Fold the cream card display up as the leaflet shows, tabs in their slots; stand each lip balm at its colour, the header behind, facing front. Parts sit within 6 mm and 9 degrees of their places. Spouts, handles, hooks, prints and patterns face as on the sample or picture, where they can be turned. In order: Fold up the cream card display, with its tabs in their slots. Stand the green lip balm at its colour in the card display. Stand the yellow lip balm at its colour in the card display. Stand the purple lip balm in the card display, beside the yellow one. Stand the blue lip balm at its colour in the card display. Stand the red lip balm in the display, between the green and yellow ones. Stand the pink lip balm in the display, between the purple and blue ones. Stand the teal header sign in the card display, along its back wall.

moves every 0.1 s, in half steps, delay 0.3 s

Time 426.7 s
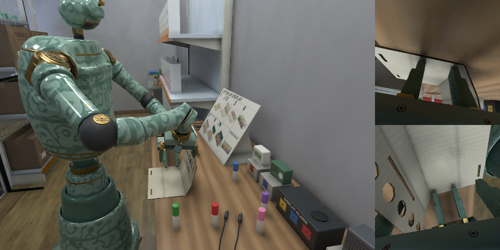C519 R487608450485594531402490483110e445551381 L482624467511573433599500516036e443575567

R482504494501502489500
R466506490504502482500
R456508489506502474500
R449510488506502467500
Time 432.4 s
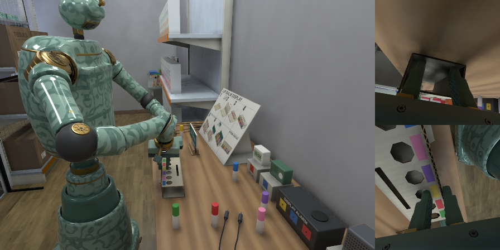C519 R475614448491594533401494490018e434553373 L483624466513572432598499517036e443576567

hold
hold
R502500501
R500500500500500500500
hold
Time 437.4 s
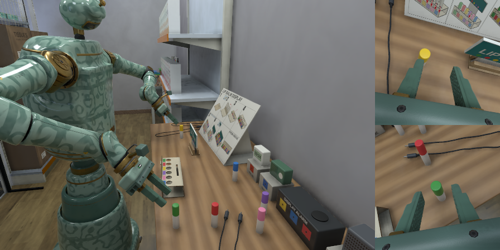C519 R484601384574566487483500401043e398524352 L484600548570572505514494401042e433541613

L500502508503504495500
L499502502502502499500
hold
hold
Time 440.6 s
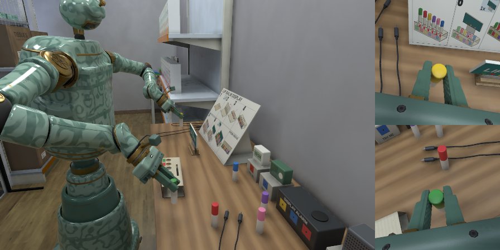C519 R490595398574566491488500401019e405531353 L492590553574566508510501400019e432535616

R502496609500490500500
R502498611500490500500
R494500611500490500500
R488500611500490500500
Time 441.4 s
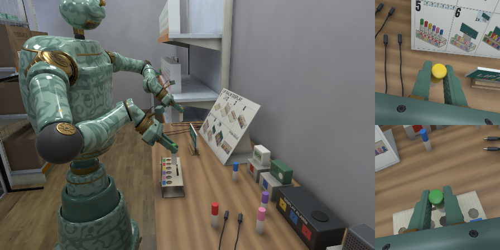C519 R488589443575566502503500400019e432556374 L492586553574567508510501401019e432533616

R474528550500494500500
R483526529
R492516510
hold
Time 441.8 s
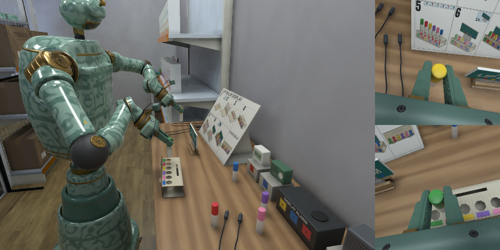C519 R481593461575566506508500400019e436568387 L492586553574567508510501401019e432533616

hold
R500498500
hold
R500500500
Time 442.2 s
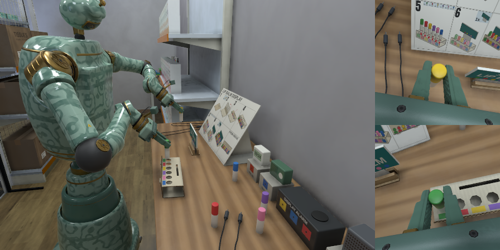C519 R480596464575566507509500400019e435569388 L492586553574566508510501401019e432533616

R502502499
R504506501
R504512501
R501522502
R498534501
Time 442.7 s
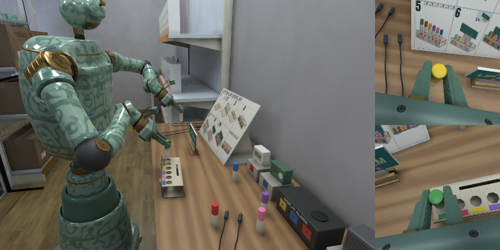C519 R481597464575566507509500400019e436569388 L492586553574566508510501401019e432533616

R500544500
R499548498
R498536499e499500498
R498524499
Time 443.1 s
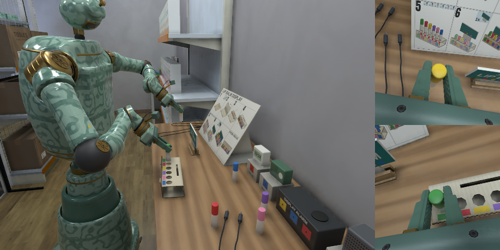C519 R481604464575566507509500400019e435570388 L492586553574567508510501401019e432533616

R500510500
R500502500500500500510
R500500500500500500505
R498498501
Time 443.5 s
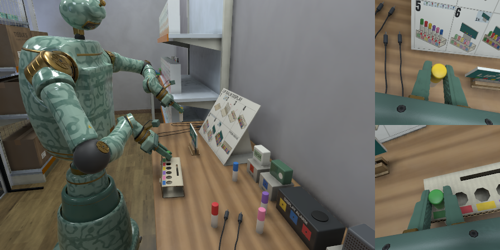C519 R481610464575566507509500400019e434570388 L492586553574567508510501401019e432534616

R498496501
R496492501
R489484499
R481472499
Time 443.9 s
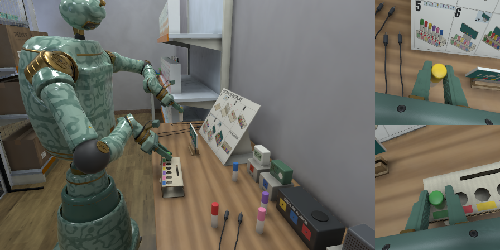C519 R481609464575566507509500400024e434570388 L492586553574566508510501401019e432534616

R479464499
R490460501500498500500
R520468505500492500500
R550482510500488500500
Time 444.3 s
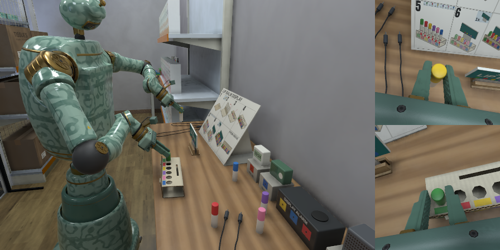C519 R478604464575566507509500400024e433570387 L492586553574566508510501401019e432534616

R581492516501484502500
R598498518501482502500
R598500518500482500500
R587500515502484499500
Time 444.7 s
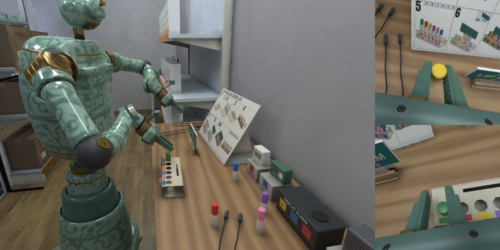C519 R487600466573567513517500401024e439565387 L492586553574566508510501401019e432534616

R561498511502488499500
R535498507
R516498504500496500500
hold
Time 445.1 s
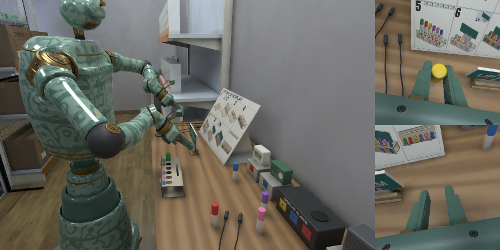C519 R505600469571567521528500404024e446558388 L492586553574567508510501401019e432534616

hold
R498500499
hold
hold
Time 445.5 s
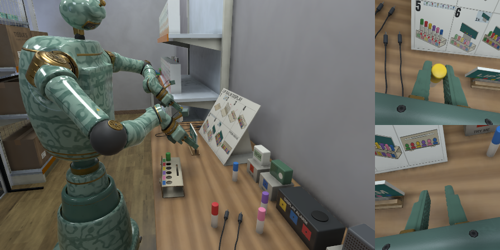C519 R507600469571567522529500404024e447557388 L492586553574567508510501401019e432534616

B500498501
B499492504
B497482507
B495472511
L497496495502498500500 B494464514
B493458517
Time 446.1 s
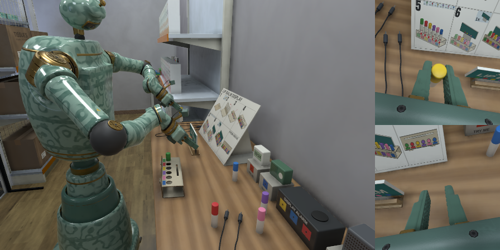C519 R507600469571567522530500405024e447557385 L492586553574567508511500401019e430534613

L500500500 B492452519
B491449520
B491446521
B491446522
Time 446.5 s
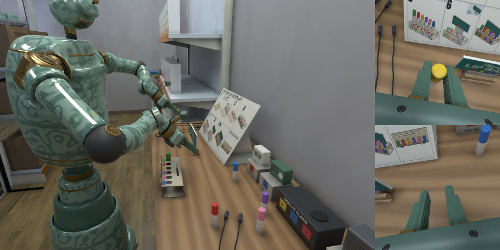C519 R505600458570567525534500406024e450557371 L486586541574566513516501401019e421534598

B492447521
B492450520
B493455518
B494462515
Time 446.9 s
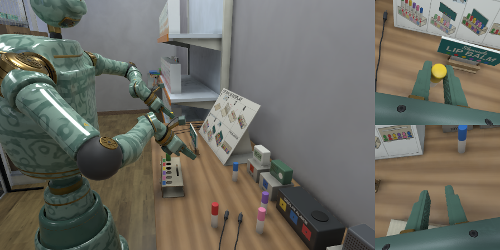C519 R504600443568567530540500408024e453557353 L479586525573566517522501403019e411534578

B495470512
B496478509
B498488505
hold
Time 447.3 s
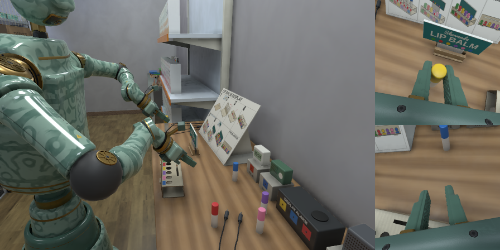C519 R503600431566567533545500410024e457557340 L475586512572566521527501404019e404534563

hold
hold
hold
hold
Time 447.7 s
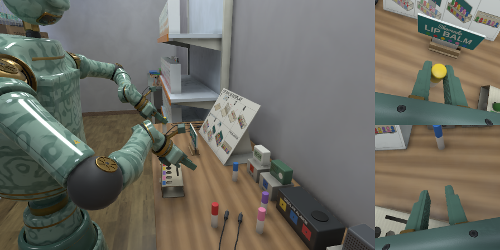C519 R503600429566567534546500411024e458557338 L474586509571566522529501404019e403534560

R513498491500502500518 L501500484500502500500
R530498480500506498500 L505500463
R555498464502510496500 L509498435500506500500
R576498450502514496500 L513498411500508500500
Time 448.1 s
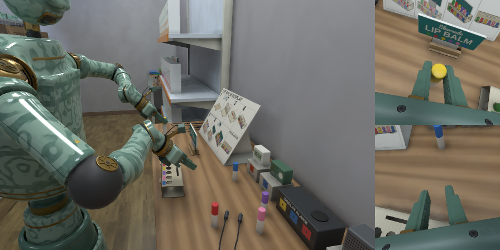C519 R503600429566567534546500411024e458556338 L474586509571566522528501404019e404534559

R588498441502518496500 L514500397500508500500
R591498437502518496500 L515500390498510498500
R593498436502518496500 L515498388498510498500e580526419
R593496436502518494500 L513498391500510500500
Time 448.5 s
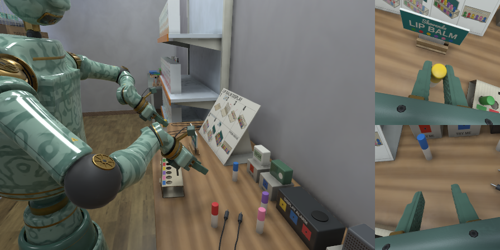C519 R516600420570565529538500408042e458554335 L476586494572566519524501403019e419540550

R591496439502518494500 L513504391500510500500
R591498439502518494500 L514512393498510500500
R578496448502516496500 L513524405498510498500
R561496457500514496500 L510536419500510498500
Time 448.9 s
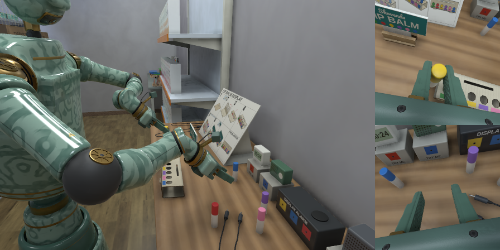C519 R537600407575563520525500403042e459551334 L479586470574566514517501402019e434546532

R536498475 L506538443
R517498489500504498500 L503532466498504500500
R506498496 L501520486
L500508498500502500500
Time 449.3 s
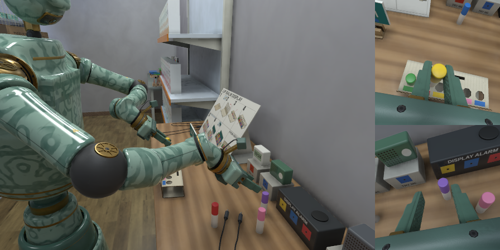C519 R552600396579561512515500401042e462549337 L482592451575566509511501401019e440552517

hold
L498498500
hold
hold
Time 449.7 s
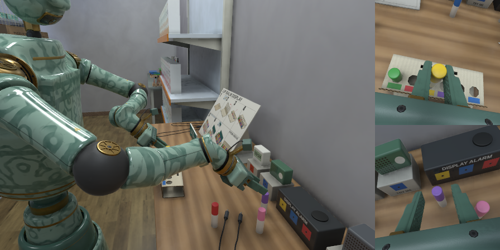C519 R553599395579560511514500401042e462549338 L483596448575566507510500400019e440553515

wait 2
R504512502 L500502502
R510526505 L500506502
R521540508 L500512504
R527546508 L498516504
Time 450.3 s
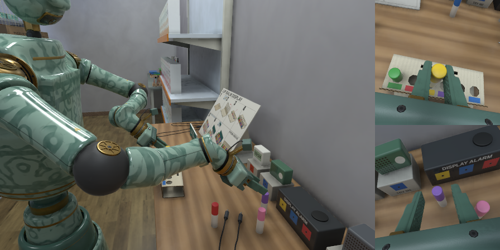C519 R554600395579560511514500401042e462550338 L483596448575566507510500400019e440553515

R523538506 L498526502
R516524505 L498536502
R510512501 L498546500
R504504500500500500475 L498548500
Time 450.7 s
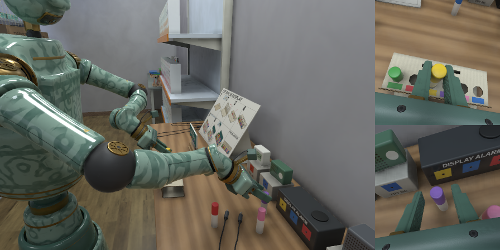C519 R559609397579560511514500401042e463553346 L483600449575566508510500400019e440554516

L498536498
L498522498
R498498500500500500496 L500510500
R498496500 L500502500500500500510
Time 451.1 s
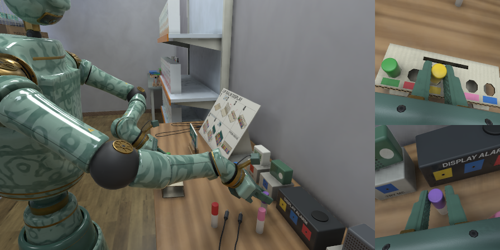C519 R560611397579560511514500401019e464554348 L483609449575566508510500400019e438558515

R496488502 L498500500500500500505
R494474504
R481456510 L498496500
R465442519 L496492500
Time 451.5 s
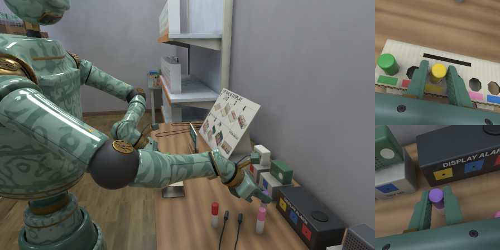C519 R560610398579560511514500401019e464553347 L483611449575566508510500400024e438558514

R446432528 L488482499e504494504
R433432535500502500500 L480472500
R423442542 L476462506
R417454547 L477460514
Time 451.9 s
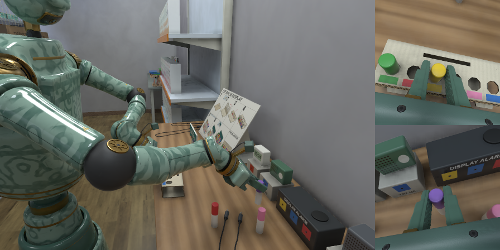C519 R553599401579560511514500401019e463550341 L482609448575566507510500400024e438558515

R412472549 L491468537500502500500
R408486551500502500500 L507478562500506500500
R402496556 L521488585500508502500
R402500556498502502500 L528496596500508502500
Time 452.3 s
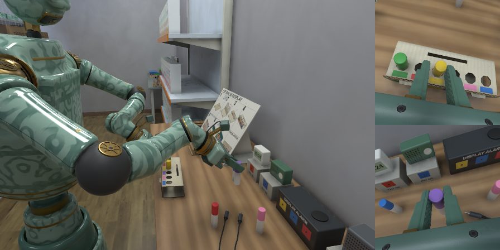C519 R536589410579560510513500401019e462551339 L478601452575566507509500400024e437556520

R402502554498502502500 L530498598500508500500
R402502554 L531498594500506500500
R400502554500502500500 L524498576500506500500e462456555
R402502554 L516498553
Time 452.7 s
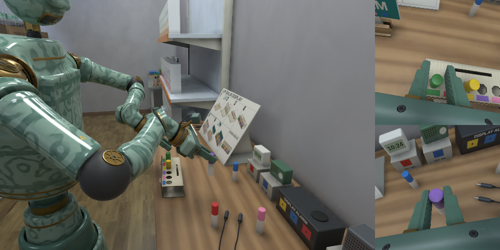C519 R516589422579560509512500401019e460558345 L483600471575566502503500400024e430544538

R404506552 L508498527500502500500
R412512549498502500500 L503500510
R429520540
R448524528
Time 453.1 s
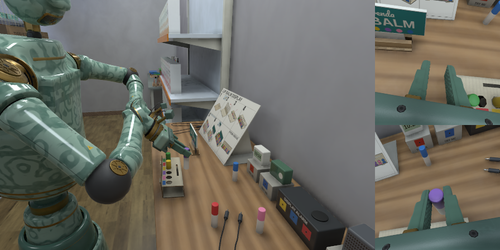C519 R495589433579560509511500401019e456569356 L487600483575567500500500400024e424538547

R471520514e487512515
R488514505e498500504
hold
hold
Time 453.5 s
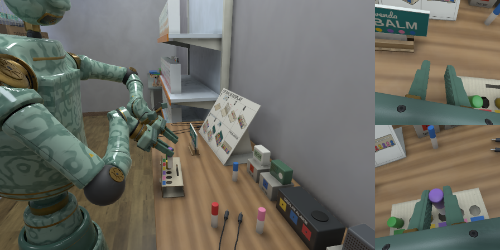C519 R484593439580560508510499401019e450577365 L487600484575567500500500400024e424537547

hold
R500502500 L511498489500500500518
R498506500 L528500478500502500500
R498512500 L551502460500502498500
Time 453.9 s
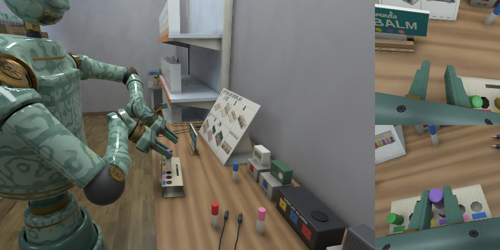C519 R483594439579560508510500401019e450576364 L487600484575567500500500400024e424537547

R498520500 L570502446500502496500
R500528500 L581500437500504496500
R500536500 L587500435500504496500
R498544500 L589500435500504496500
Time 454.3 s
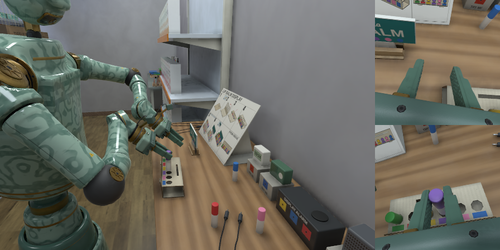C519 R483597439580560508510500401019e450576364 L497600476575566499499500400042e431539539

R498548500 L589498433500504494500
R498538498 L587498433500504494500
R498524498 L587500433500504494500
L583500437
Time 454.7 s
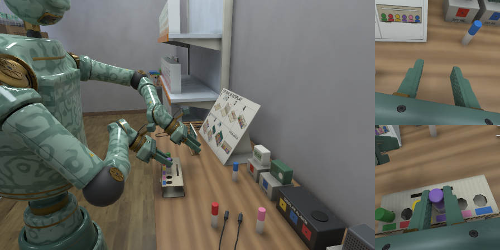C519 R483606440580560508510500401019e450576363 L517601462577563497496500400042e442540523

R500502500500502500510 L578500442500504496500
R500500500500502500505 L560498453
L540498469500502496500
R496496500 L519498484
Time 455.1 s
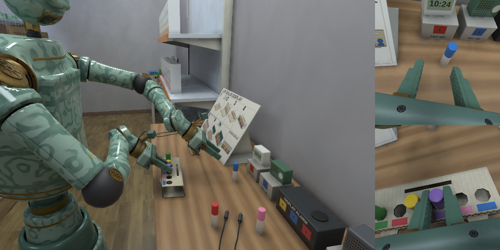C519 R483609439580560508510500400025e449577363 L535601449579561495494500400042e449541504

R494492500
R488482499
R480474498
R475466492e492506497
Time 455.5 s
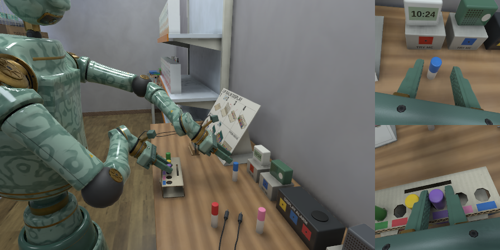C519 R483609439580560507509500400024e449577363 L540601445580560495493500400042e450542497

R479462484
R499468464500498500500
R522482444
R544490424
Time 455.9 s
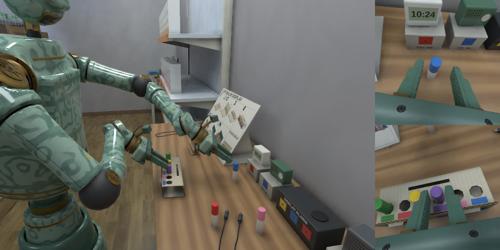C519 R479602437580560507510500400024e447578362 L540601445580560494493500400042e450542497

R558496415500500502518
R561498409
R561498409
R561498409e501430410
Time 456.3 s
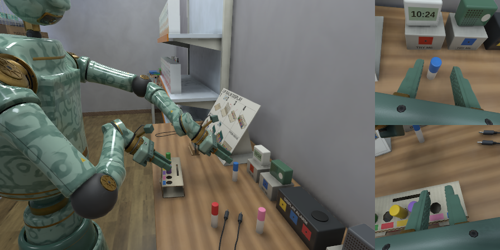C519 R487600423579561508511500401030e451571346 L540601445580560494493500400042e450542497

R561498409e493430416
R561500409500498502500
R559500411
R552498420
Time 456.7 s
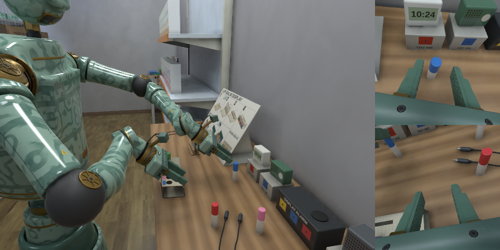C519 R500600404579561508511500401042e451556327 L540601445580560494493500400042e450542497

R543498432
R529498456
R514500477
R505498492
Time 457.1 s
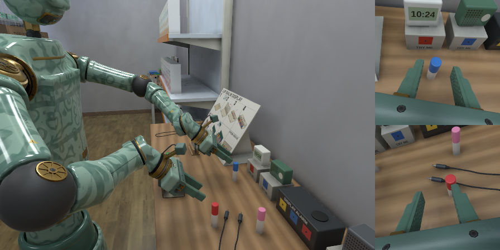C519 R511600386578562509512500401042e446546315 L540601445580560494493500400042e450542497

hold
hold
hold
hold
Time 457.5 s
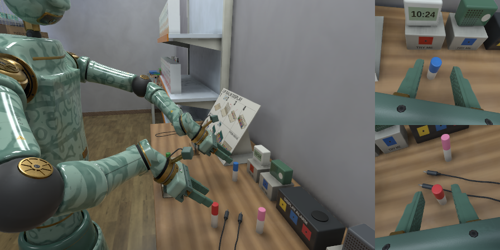C519 R513600383578562509512500401042e445545313 L540601445580560494493500400042e450542497

hold
R498500502
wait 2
R498498500
hold
R500500500 L500500500
R506512502 L506508500
R512524503 L516522499
R522538504 L526536500
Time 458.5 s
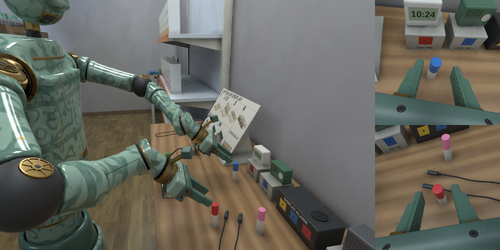C519 R513600383578562509512500401042e445545313 L540601445580560494493500400042e450542496

R529548506 L532542497
R527540506 L528534498
R518524505 L520520498
R508510501 L508508501
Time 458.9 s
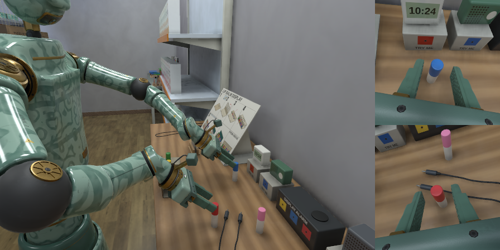C519 R518608384578562509512500401042e447548317 L545608445580560494493500400042e449546488

hold
R500500500
R500500500500500500475 L500498500500500500475
hold
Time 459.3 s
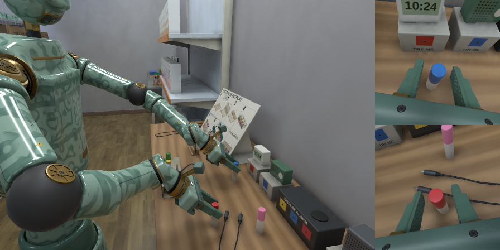C519 R521611385578562509512500401042e448550319 L548611445580560494493500400042e448548482

hold
R498498500500500500496 L498498498500500500496
hold
hold
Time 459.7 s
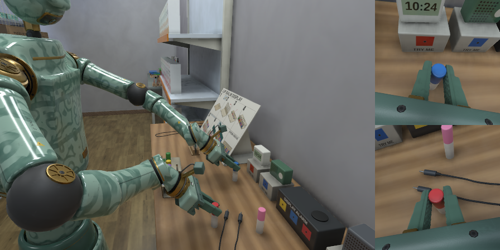C519 R521611385578562509512500401019e448550319 L548611445580560494493500400019e448548482

hold
L500500502
R500496500 L500498502
R498486502 L496488500
R496472504 L492476505
R493450511 L479462516500498500500
